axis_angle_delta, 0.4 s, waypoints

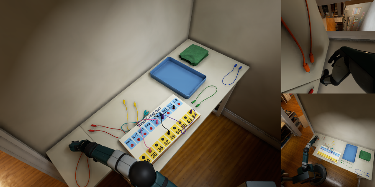R 718 -407 58, 17 -70 -70, 98 22 3, 15, tips 17 26 106, 17 68 107, 6 44 74. Base. Camera 248 27 1098, 8 -61 -79, -100 -2 -8

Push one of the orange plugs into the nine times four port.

position: 0.0 -0.2 -0.4; rotation: -0.83 0.27 0.49 3.1; gripper: 1.0; thumb: 0.1 0.4 -0.2; index: 0.1 -0.6 -0.2; middle: 0.0 0.0 -0.3
base: 0.0 0.0 0.0
